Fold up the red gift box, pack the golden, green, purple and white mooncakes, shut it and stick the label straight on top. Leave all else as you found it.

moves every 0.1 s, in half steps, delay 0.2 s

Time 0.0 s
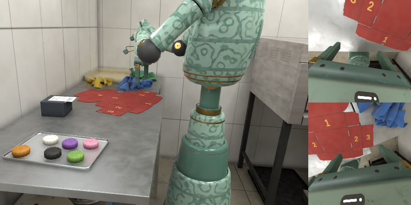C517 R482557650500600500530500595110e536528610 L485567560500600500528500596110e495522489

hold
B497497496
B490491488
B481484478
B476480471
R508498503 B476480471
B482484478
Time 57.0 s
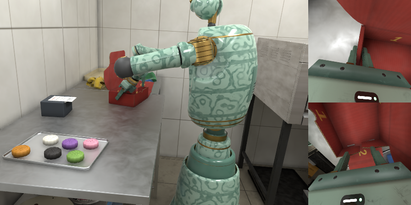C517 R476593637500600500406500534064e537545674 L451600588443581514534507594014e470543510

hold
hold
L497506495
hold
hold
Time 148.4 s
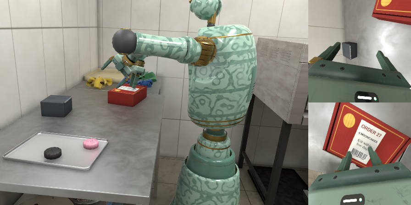C517 R469589611477597489463502593050e531538670 L444565564433570523567571479110e474514480

R502504499512502505500
R500504500
hold
hold
hold
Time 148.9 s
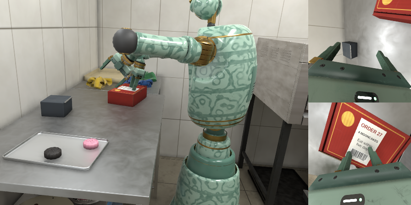C517 R470591611474596495464495593050e531539669 L443565563433570523567571479110e474514479

hold
L498502501
hold
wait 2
R501486502
R503464505499500498504
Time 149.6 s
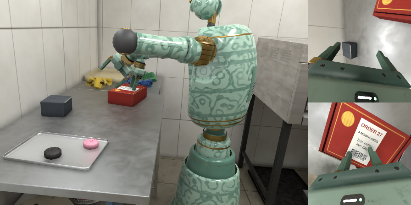C517 R470591611474596494463496593050e531539669 L443565563433570523567571479110e474514480

R505436518495500498500
R513424534494498497513
R522434559495498498500
R526452581497500499512
R530464592
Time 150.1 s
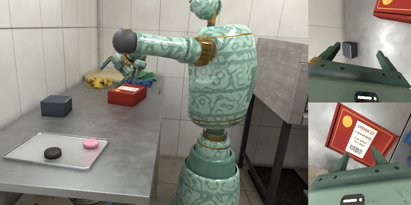C517 R471580615476597491463499593067e532532673 L443565563433570523567571479110e474514480

R531466594500500500513
R533466593
R532466592501500497512
R531468590
R528470589502500499506
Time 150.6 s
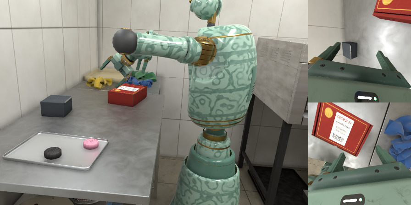C517 R479569640475596490463500593104e548527687 L443565563433570523567571479110e474514479

R524476571
R518482547500500500500
R508490525
hold
hold
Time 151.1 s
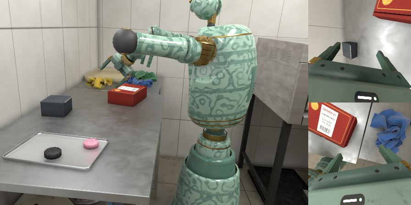C517 R485562658476597490463500593110e561524695 L443565563433570523567571479110e474514479

hold
hold
hold
hold
hold
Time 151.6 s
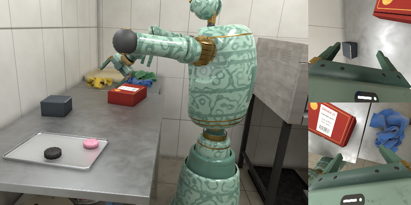C517 R485562658476597490463500593110e562524695 L443565563433570523567571479110e474514480

hold
hold
hold
hold
hold
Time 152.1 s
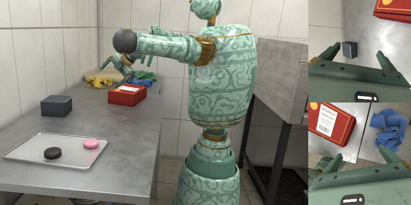C517 R485562658476597490463500593110e562524695 L443565563433570523567571479110e474514480

done
